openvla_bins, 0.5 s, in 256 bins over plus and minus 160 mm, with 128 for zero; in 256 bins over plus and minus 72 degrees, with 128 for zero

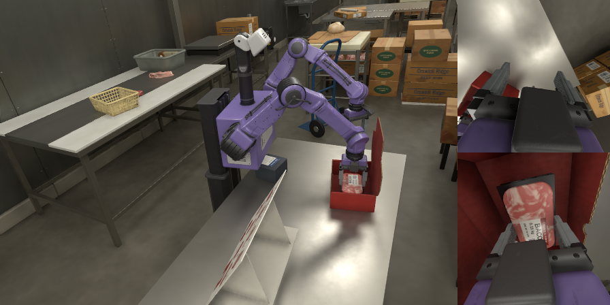R 521 123 1358, 11 87 49, -95 -5 31, 80. L 611 -99 1565, 12 86 49, 96 -22 16, 94. Base. Camera 883, -12 -86 -49

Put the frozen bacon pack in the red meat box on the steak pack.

128 126 127 128 128 128 254 129 123 99 108 135 137 146 128 128 128
